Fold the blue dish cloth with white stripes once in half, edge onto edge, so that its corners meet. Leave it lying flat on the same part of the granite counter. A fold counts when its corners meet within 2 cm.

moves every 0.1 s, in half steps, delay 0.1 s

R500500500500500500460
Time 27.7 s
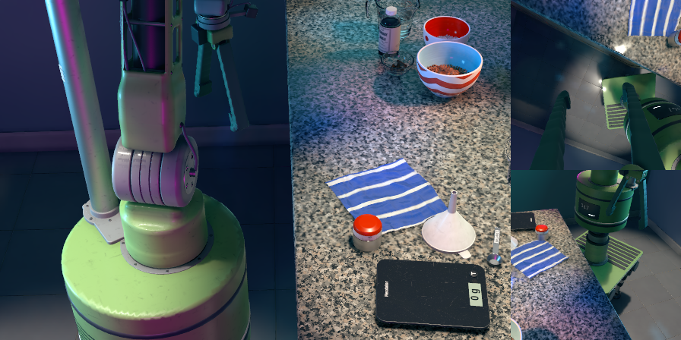C540 R471785634500600500554500416140e456639562

R512500491500494500460
R531502475500484500460
R550504460500474500500
R563506451500466500460
R568506448500464498464
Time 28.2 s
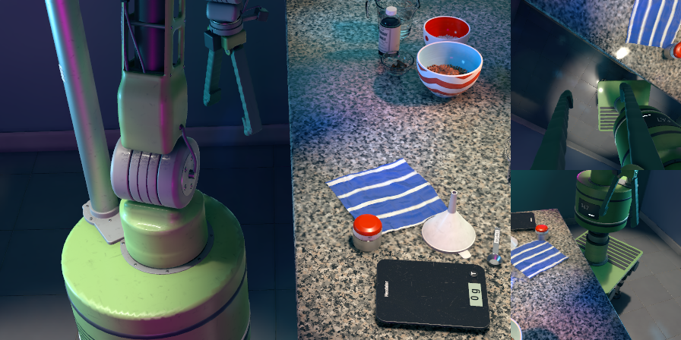C540 R481786626499600500568501427118e458638558

R570506445500464498500
R567508444498464498500
R568510446497464497500
R568510448499462496500
R568512446499462496500
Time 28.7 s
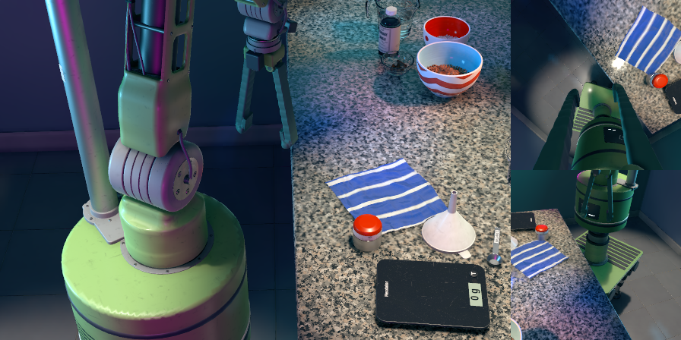C540 R500788612499600501589501455091e463637553

R570514445497464497500
R570516445498464498500
R570520445498464498500
R570522445499464496500
R568524448499462496500
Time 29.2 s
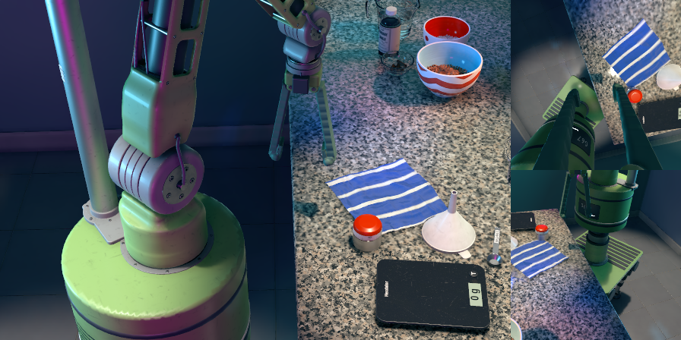C540 R519793597499600501599502488091e472639552

R568528448497462497500
R570534445497464497500
R570538445497464497500
R568540448497464497500
R566542448499464496500
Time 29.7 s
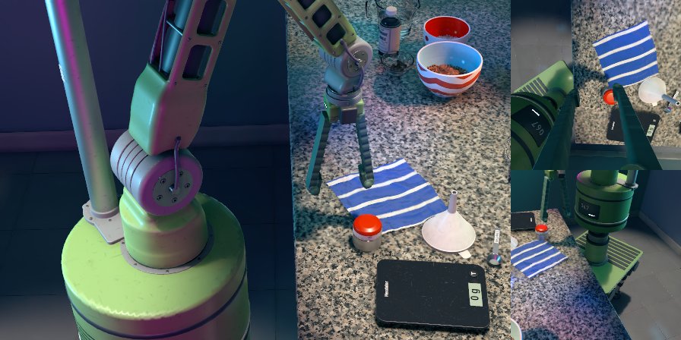C540 R537802582499600500597501523091e487643552

R560538456500468498500
R545530465498476498500
R528518479497486497500
R510508492
hold
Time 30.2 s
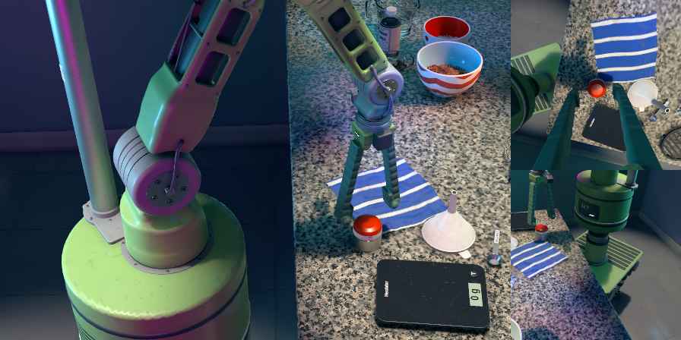C540 R548809574499600500591500541091e496648551

hold
hold
hold
R498522502
R497548503
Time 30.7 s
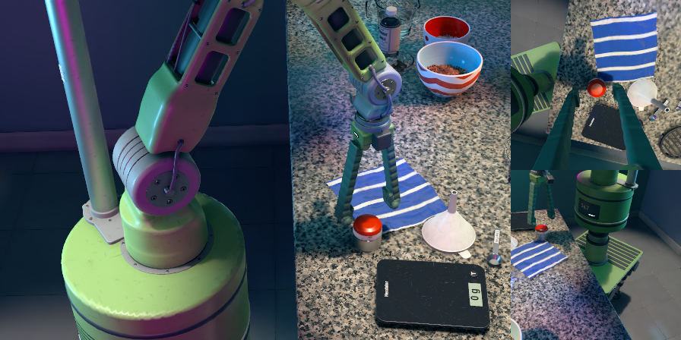C540 R548809574500600500591500540091e496648551

R498564502
R498568500
R498558500
R500544500
R500524500
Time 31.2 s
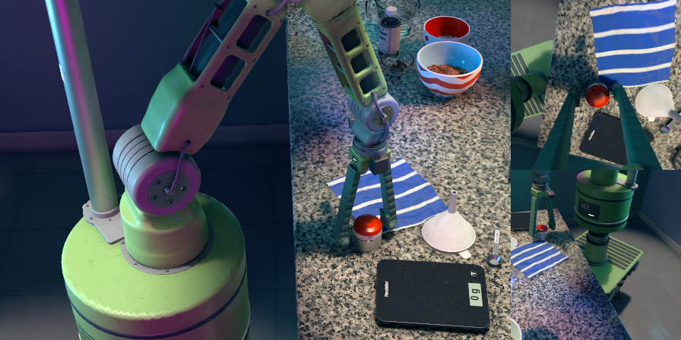C540 R547826575500600500591501540091e509657557

hold
R500500500
hold
R500500500500500500464
hold
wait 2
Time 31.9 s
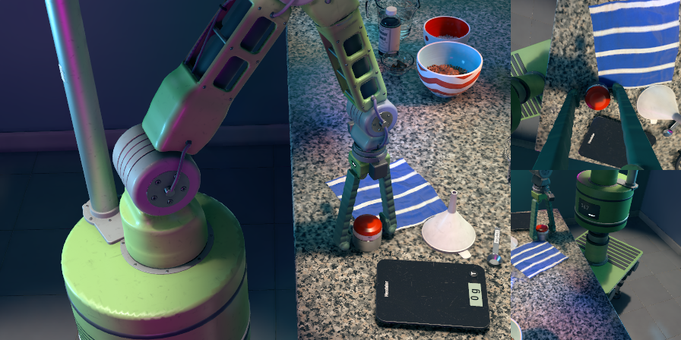C540 R547827575500600500591500540091e509658558

hold
hold
hold
hold
hold
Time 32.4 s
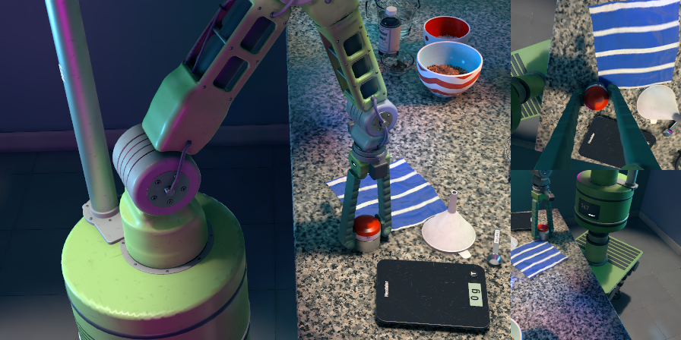C540 R547827575500600500591500540063e509658558

hold
hold
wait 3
R497486497
R490474494
R479476488
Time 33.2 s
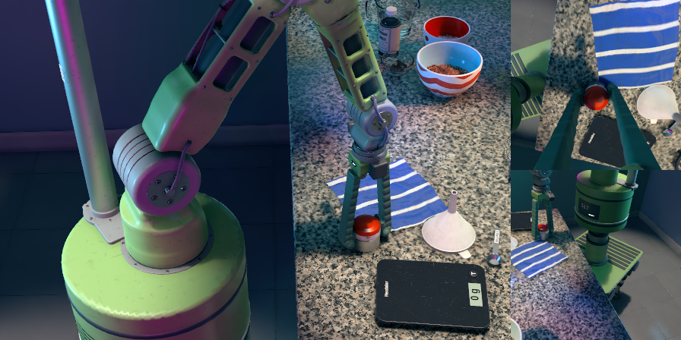C540 R547826574500600500591500540063e507656557

R472486484
R467500481
R469510480
R478520486
R488524494
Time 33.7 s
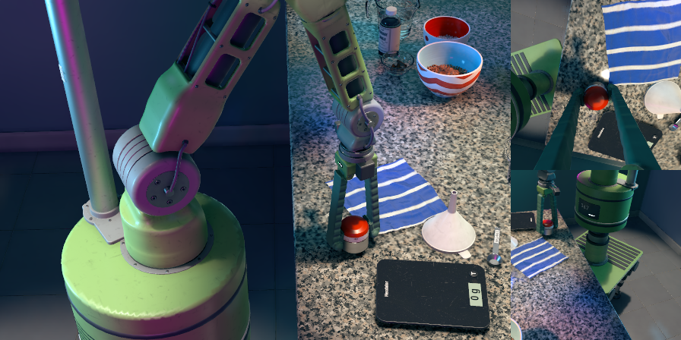C540 R539825570500600500591500540063e505654555

hold
R500502500
hold
R500500500
R500502500500500500519
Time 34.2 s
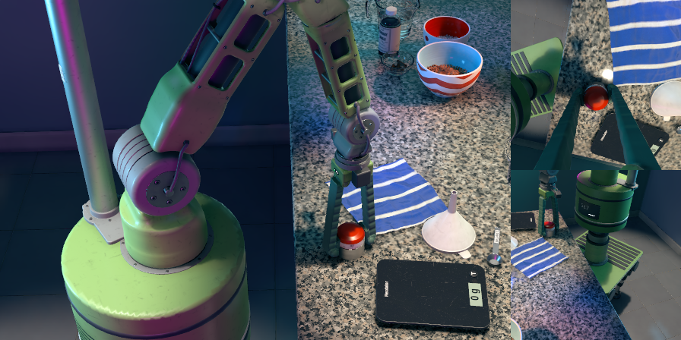C540 R538827569500600500591500540063e506655555

hold
hold
hold
hold
hold
